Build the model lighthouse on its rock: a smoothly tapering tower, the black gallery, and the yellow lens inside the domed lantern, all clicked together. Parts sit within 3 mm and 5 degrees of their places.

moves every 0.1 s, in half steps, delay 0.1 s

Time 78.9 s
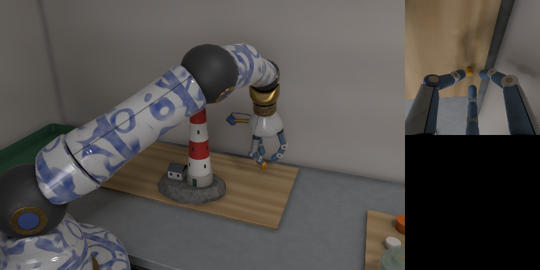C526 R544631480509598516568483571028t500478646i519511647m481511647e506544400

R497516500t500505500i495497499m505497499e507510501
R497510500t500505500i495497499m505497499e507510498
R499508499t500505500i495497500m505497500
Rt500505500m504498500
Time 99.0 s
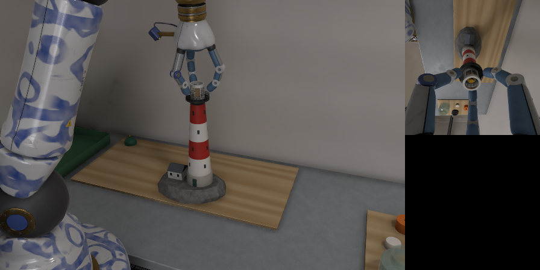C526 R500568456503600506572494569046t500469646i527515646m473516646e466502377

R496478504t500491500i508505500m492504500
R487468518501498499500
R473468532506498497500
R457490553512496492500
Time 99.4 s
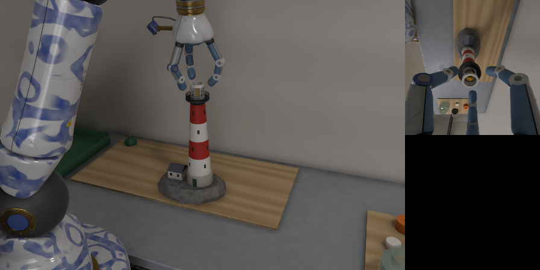C526 R498564458503600506572493570061t500461647i533519647m467519646e466502378

R444518565521492489500
R444536565526490489500
R449544556531490487500
R453548552533490487500e462488485
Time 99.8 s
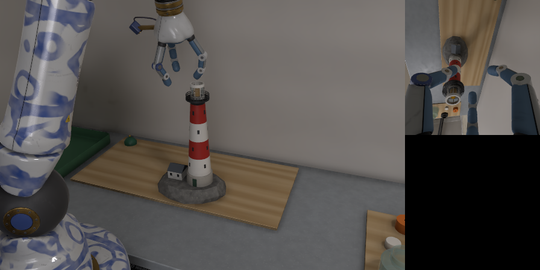C526 R488566471509598519567479571065t500460646i535520647m465520646e462501380

R452552553535488488500e471492490
R449558556531486490500e492500506
R446564559522486493500
R444566562514484496500
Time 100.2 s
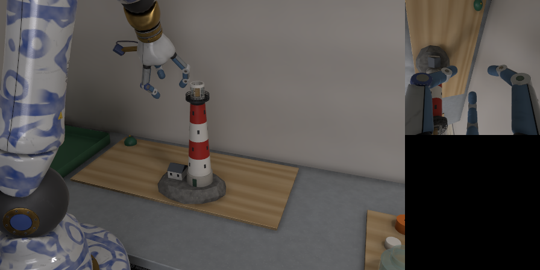C526 R478577483515590542558458570065t500460646i535520647m465520646e457500379

R444568562506484500500
R445568561494484503500
R446568559488484505500
R449566559479486505500
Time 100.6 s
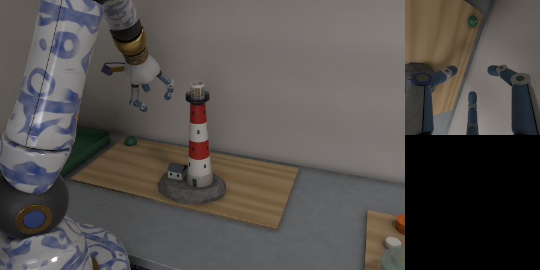C526 R466591497511588546550455574065t500460646i535520647m465520646e464505392

R452562556471488506500
R456560555466488505500
R457558550466488505500
R456558549466490505500
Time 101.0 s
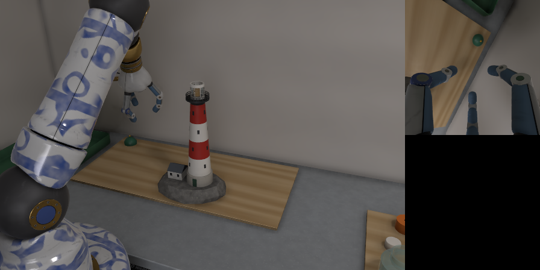C526 R455606510503597525542476587065t500460646i535520647m465520646e470524421

R456562552468492503500
R457564550475494501500
R461560543482496500500
R472546531490498499500
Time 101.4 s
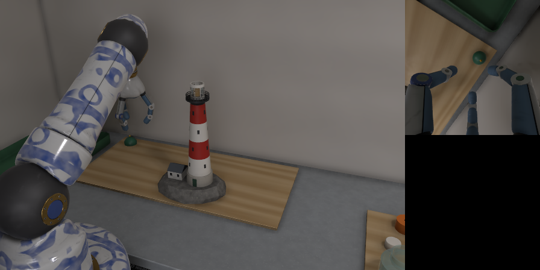C526 R447618518500600504538496592065t500460646i535520647m465520646e463541437

R483532519
R493516510
R497506506
R500502503
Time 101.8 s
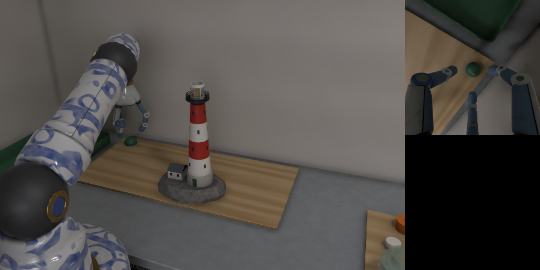C526 R442626523500600499537501593065t500460646i535520647m465520646e456552444

hold
hold
hold
R500510500t500503500i498499500m502499500
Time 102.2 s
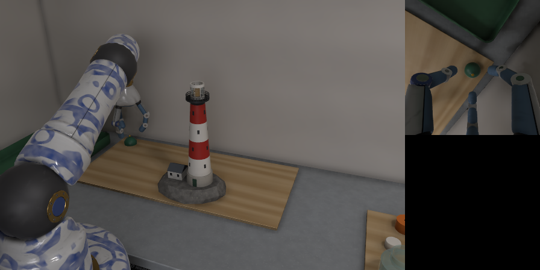C526 R442626523500600500537500593065t500460646i535520647m465520646e456552444

R503524500t500505500i496498500m504498500
R503534500t500505500
R501534501t500505500i496498500m504498500e509520505
R501528501t500505500i496498500m504498500
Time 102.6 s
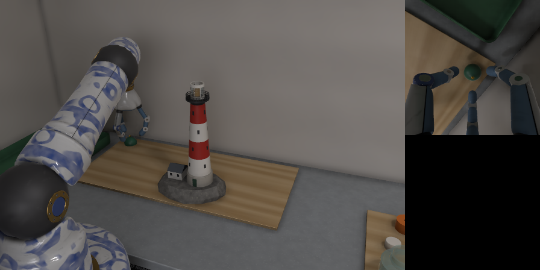C526 R443631523500600500537500593057t500464646i532519647m468519646e457553444

R500522500t500505500i496497500m504498500
R500514500t500505500i496497500m504498500
R500508500t500505500i496498500m503498500
Rt500505500i496498500m503498500
